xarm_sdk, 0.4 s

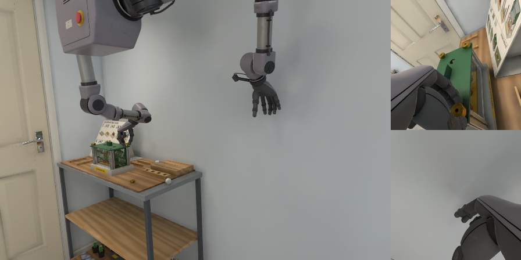R 487 -386 366, 0 0 -100, 100 0 0, 96, tips 15 -12 123, 26 105 124, 5 106 125, -16 106 122, -40 102 103. L 343 417 180, -1 0 -100, 50 -86 0, 19, tips 15 -29 124, 22 -64 125, 5 -63 125, -12 -43 56, -28 -40 51. Base. Camera -472 -864 453, 74 66 -14, 66 -75 -4
right.set_servo_cartesian([486.7, -386.4, 365.7, -180.0, 0.0, 90.0])
right.set_gripper_position(850)
right.move_thumb(15.0, -12.1, 123.1)
right.move_index(25.9, 105.4, 124.4)
right.move_middle(5.0, 106.3, 125.3)
right.move_ring(-16.1, 106.2, 121.7)
right.move_little(-39.7, 102.0, 103.2)
left.set_servo_cartesian([342.7, 417.0, 179.5, -179.8, 0.3, 30.3])
left.set_gripper_position(171)
left.move_thumb(14.9, -29.3, 124.2)
left.move_index(21.9, -63.8, 125.4)
left.move_middle(5.0, -63.4, 125.4)
left.move_ring(-11.8, -42.8, 55.5)
left.move_little(-27.7, -39.8, 50.7)
base.move(0.0, 0.0, 0.0)

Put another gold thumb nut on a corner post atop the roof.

right.set_servo_cartesian([486.8, -386.5, 365.8, -180.0, 0.0, 90.0])
left.set_servo_cartesian([342.9, 417.3, 180.1, -180.2, 0.1, 12.4])
left.set_gripper_position(39)
left.move_thumb(16.0, -42.0, 121.2)
left.move_index(21.9, -56.7, 123.4)
left.move_middle(5.0, -57.5, 123.5)
left.move_ring(-11.6, -42.4, 55.5)
left.move_little(-27.5, -39.9, 50.6)
base.move(0.1, 0.0, 0.0)
